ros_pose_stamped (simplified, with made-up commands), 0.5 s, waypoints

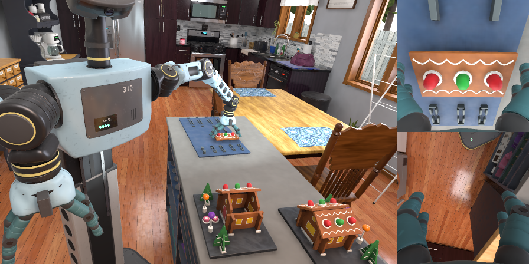R 331 -289 290, 0 0 -100, 36 93 0, 112, tips 19 -66 131, 19 66 131, -19 66 131, -19 -66 131. L 84 748 25, 0 -1 -100, 60 80 -1, 112, tips 18 85 119, 19 -87 118, -19 -87 118, -19 85 119. Base. Camera 689 -398 653, -52 74 -43, 80 60 8
right_pose: {position: {x: 0.3315, y: -0.2892, z: 0.2902}, orientation: {x: -0.181, y: -0.983, z: 0.001, w: 0.001}}
right_gripper: {position: 0.1117}
right_thumb: {thumb_x: 0.0186, thumb_y: -0.0659, thumb_z: 0.1311}
right_index: {index_x: 0.0186, index_y: 0.0658, index_z: 0.1312}
right_middle: {middle_x: -0.0186, middle_y: 0.0658, middle_z: 0.1312}
right_ring: {ring_x: -0.0186, ring_y: -0.0658, ring_z: 0.1312}
left_pose: {position: {x: 0.0840, y: 0.7482, z: 0.0250}, orientation: {x: 0.317, y: 0.948, z: -0.004, w: 0.000}}
left_gripper: {position: 0.1117}
left_thumb: {thumb_x: 0.0184, thumb_y: 0.0851, thumb_z: 0.1192}
left_index: {index_x: 0.0186, index_y: -0.0868, index_z: 0.1184}
left_middle: {middle_x: -0.0186, middle_y: -0.0868, middle_z: 0.1184}
left_ring: {ring_x: -0.0186, ring_y: 0.0851, ring_z: 0.1192}
base: {forward: 0.0000, left: 0.0000, turn_left: 0.000}

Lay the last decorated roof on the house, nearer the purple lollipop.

right_pose: {position: {x: 0.3312, y: -0.2894, z: 0.2902}, orientation: {x: -0.181, y: -0.983, z: 0.001, w: 0.001}}
right_index: {index_x: 0.0186, index_y: 0.0657, index_z: 0.1312}
right_middle: {middle_x: -0.0186, middle_y: 0.0657, middle_z: 0.1312}
right_ring: {ring_x: -0.0186, ring_y: -0.0657, ring_z: 0.1312}
left_pose: {position: {x: 0.0843, y: 0.7483, z: 0.0200}, orientation: {x: 0.318, y: 0.948, z: -0.003, w: 0.000}}
left_thumb: {thumb_x: 0.0184, thumb_y: 0.0801, thumb_z: 0.1222}
left_index: {index_x: 0.0186, index_y: -0.0818, index_z: 0.1214}
left_middle: {middle_x: -0.0186, middle_y: -0.0818, middle_z: 0.1214}
left_ring: {ring_x: -0.0186, ring_y: 0.0801, ring_z: 0.1222}
base: {forward: -0.0001, left: 0.0002, turn_left: 0.000}
